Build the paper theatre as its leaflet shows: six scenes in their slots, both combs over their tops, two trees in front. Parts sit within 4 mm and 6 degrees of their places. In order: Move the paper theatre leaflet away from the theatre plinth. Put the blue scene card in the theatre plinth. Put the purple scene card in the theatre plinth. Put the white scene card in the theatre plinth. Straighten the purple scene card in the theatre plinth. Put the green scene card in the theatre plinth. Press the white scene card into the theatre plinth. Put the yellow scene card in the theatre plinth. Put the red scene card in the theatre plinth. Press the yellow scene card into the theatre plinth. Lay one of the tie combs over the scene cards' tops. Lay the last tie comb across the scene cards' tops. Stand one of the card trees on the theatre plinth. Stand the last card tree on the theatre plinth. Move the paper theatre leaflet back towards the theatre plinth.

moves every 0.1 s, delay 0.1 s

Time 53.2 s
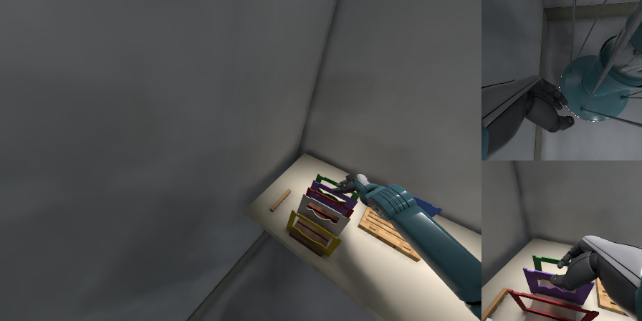C541 R587630355460580546574498567007t515532624i515563625m507543574e608597246 L439707223520575437475442423026t515474624i522433625m504433625e399598202

R500510500t500504500i500496500
R500505500t500503500i500496500
Rt500504500
Rt500504500i501496500
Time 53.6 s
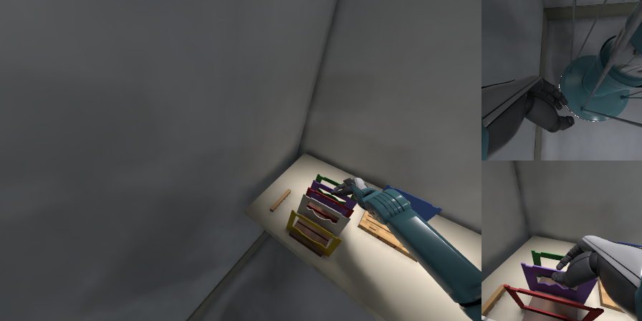C541 R587634356460580546574498567000t515537624i516558625m507543574e606598246 L439707223520575437475442423026t515474625i522433625m504433625e399598202

Rt500504500i501496500
Rt500504500i501496500
Rt500501500i500498500
Rt500504498i500496498
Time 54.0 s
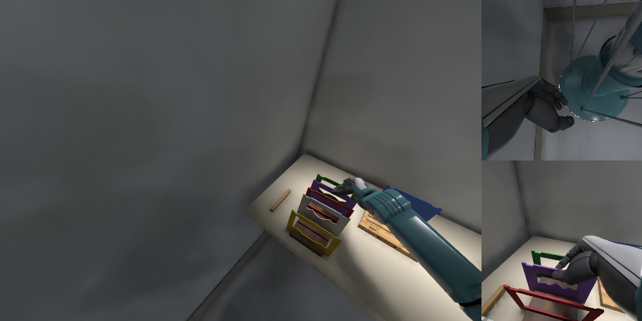C541 R587634356460580546574498567000t515540625i516555626m507543574e606598246 L439707223520575437475442423026t515474624i522433625m504433625e399598202

R500499500t500507497i500494497m500500497
R500492500
R501483499t501507498i501494498m500500497
R509477493m500500497
R518477485m500500497
